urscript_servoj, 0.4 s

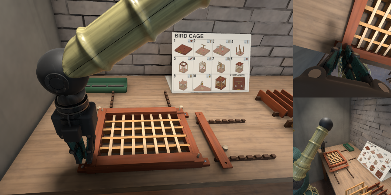R joints 140 -3 62 110 -42 -55 91, 488 239 82, 0 1 -100, -13 -99 -1, 13. Torso joints 409. Camera 190 153 450, 80 -20 -57, -21 -98 4
servoj([2.4466, -0.0454, 1.0859, 1.9153, -0.7352, -0.9591, 1.5860])
rq_move(225)
set_torso([0.409])

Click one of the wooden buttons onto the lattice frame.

servoj([2.4462, -0.0405, 1.0705, 1.9350, -0.7411, -0.9466, 1.5853])
rq_move(254)
